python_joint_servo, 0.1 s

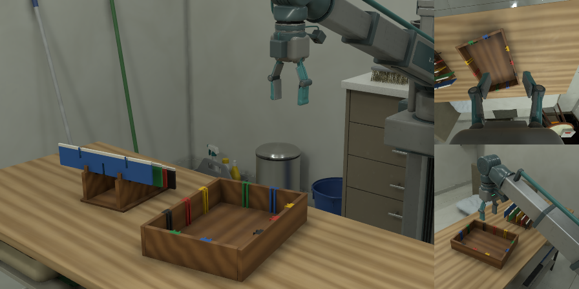R joints 2 112 157 157 0 -112 1, 766 -25 1145, 0 0 -100, 6 100 0, 63. Torso joints 591. Base. Camera 1861 796 1470, -69 -66 -30, -68 73 -2
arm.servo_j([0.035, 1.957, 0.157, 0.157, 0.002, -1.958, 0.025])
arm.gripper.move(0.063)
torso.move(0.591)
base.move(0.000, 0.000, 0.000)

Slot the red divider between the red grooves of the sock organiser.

arm.servo_j([0.140, 1.920, 0.159, 0.159, 0.002, -1.921, 0.130])
arm.gripper.move(0.023)
